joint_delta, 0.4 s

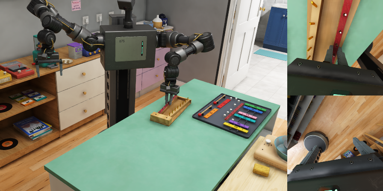R joints -1 128 1 117 -70 33 124, 350 -528 1027, 0 0 -100, 0 -100 0, 110. L joints 104 23 -114 117 -68 4 -41, 454 163 824, 0 0 -100, -69 -72 0, 15. Torso joints 631. Base. Camera 1994 -528 1688, -85 29 -44, 30 95 5

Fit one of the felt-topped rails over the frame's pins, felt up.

L498499499499500498500511
